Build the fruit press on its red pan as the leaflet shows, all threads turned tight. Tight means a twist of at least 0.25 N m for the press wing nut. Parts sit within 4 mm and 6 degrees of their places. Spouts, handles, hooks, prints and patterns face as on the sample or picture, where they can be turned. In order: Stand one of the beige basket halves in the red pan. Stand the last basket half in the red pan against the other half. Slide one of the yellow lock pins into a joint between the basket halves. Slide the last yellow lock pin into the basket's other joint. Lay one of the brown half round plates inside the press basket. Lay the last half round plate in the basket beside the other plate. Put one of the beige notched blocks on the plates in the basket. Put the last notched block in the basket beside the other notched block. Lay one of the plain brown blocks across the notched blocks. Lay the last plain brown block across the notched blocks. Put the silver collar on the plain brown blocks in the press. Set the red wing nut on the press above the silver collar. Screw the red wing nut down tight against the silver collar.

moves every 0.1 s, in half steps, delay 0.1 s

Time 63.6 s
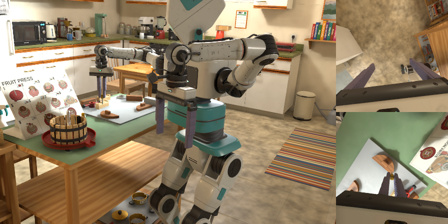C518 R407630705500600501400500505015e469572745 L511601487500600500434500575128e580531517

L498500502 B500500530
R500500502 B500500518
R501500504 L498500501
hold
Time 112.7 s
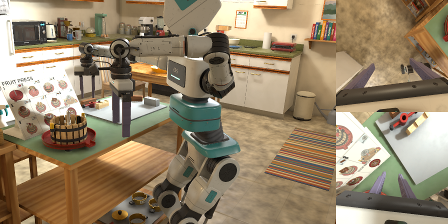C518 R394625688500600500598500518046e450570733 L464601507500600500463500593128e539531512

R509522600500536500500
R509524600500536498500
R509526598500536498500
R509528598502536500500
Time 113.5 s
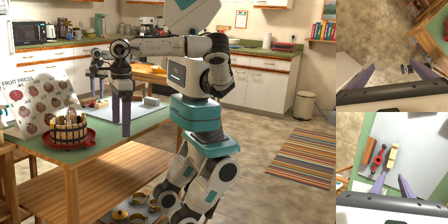C518 R398637731501600499594499465046e469574751 L464601507500600500463500593128e539531512

R504534548502516502500
R502526524502508500500
R501514508500504500500
hold
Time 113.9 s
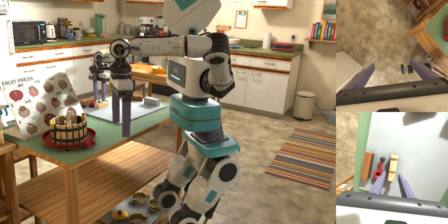C518 R399644740500600500589500454046e472574754 L464601507500600500463500593128e539531512

hold
hold
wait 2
R498512498
R498524498502498500500
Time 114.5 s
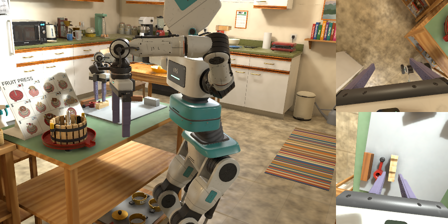C518 R399644740500600499589500454046e473574754 L464601507500600500463500593128e539531512

R500528500
R500524500
R500514500
hold
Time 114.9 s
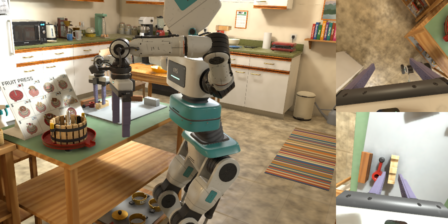C518 R399649740500600500589500455046e472575754 L464601507500600500463500593128e539531512

hold
R500498500500500500460
R500500500500500500460
R500500500500500500460
hold
R500500500500500500460
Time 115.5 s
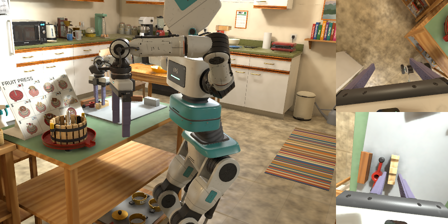C518 R399650740500600500589500455030e472575753 L464601507500600500463500593128e539531512

hold
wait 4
R500486498
R501472492500498500500
R503454473500492500500
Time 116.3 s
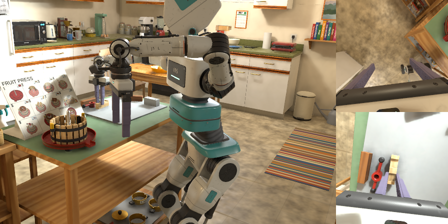C518 R399649740500600500589500455025e472575753 L464601507500600500463500593128e539531512

R508444450500484500500
R508442428500478500500e489490494
R507448413500474500500e480488487
R506454408500472498500e473488482 Le500496500
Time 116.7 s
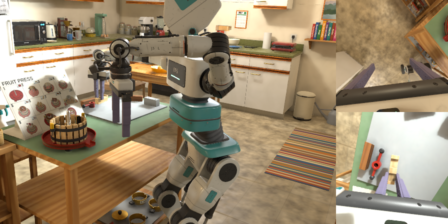C518 R400638730500600500594501465025e471574753 L464600507500600500463500593128e539530512

R508458405500472498500
R505460402500470500500
R505462400500470500500
R503464400498470498500
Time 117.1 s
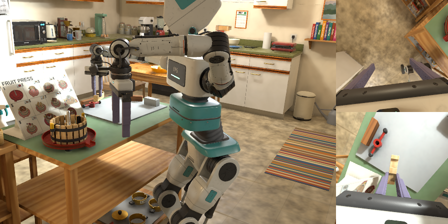C518 R401628709499600501599501486025e464571748 L464601507500600500463500593128e538530512

R499468401498470498500e456484457
R497470401500470500500
R497470399500470500500
R496472397500468500500
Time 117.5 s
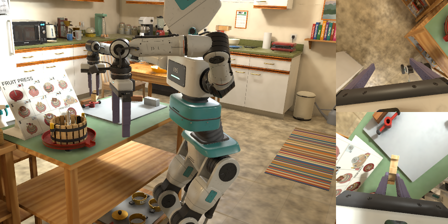C518 R401621687500600501600500509025e454568738 L464601507500600500463500593128e539530512

R494472397498468500500
R490474398498470500500
R488478398500470500500
R488480398500468502500
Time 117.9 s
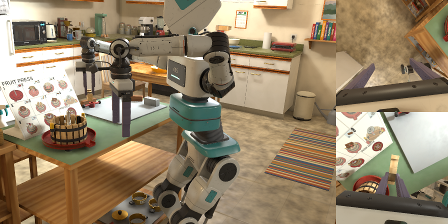C518 R400615664500600500595500533025e443565723 L464601507500600500463500593128e539530512

R486480397498468502500
R484480397498468502500
R482484398500468500500
R480488398500470500500
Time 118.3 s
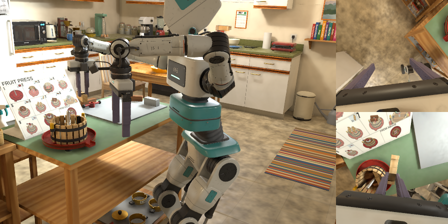C518 R397610642500600500584500555025e436562702 L464601507500600500463500593128e539530512

R478492396498470502500
R476494397498468502500
R475500403498470502500
R479506425498476502500
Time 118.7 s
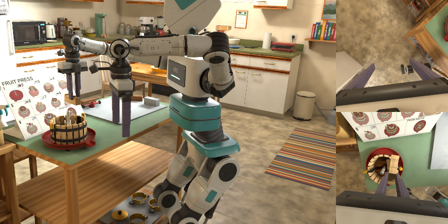C518 R393608619501600500568499573025e436559677 L464601507500600500463500593128e539530512

R483512448501484504500
R485514458500488502500
R487514460500488502500
R490528467500488502500e546510415
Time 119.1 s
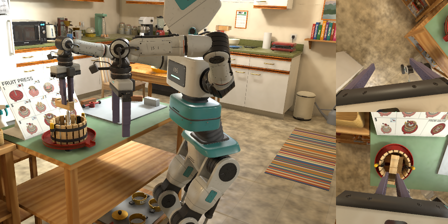C518 R389610605500600500557500582025e442558656 L464600507500600500463500593128e539530512

R492550479500492502500e527524447
R494556487e510530476
R495544495e494522503
R498524498e489512516
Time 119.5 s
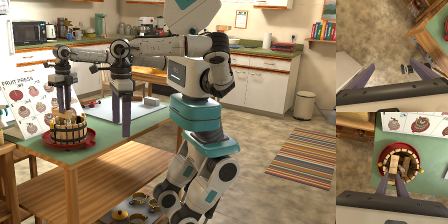C518 R387620600499600500552500586025e448563643 L464601507500600500463500593128e539530512

hold
R500502500
hold
hold
hold
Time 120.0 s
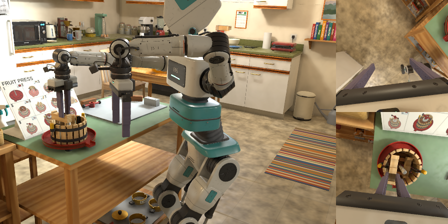C518 R387623600499600500552500586025e447564645 L464601507500600500463500593128e539530512

R500498500
hold
hold
R500500502
R503504506
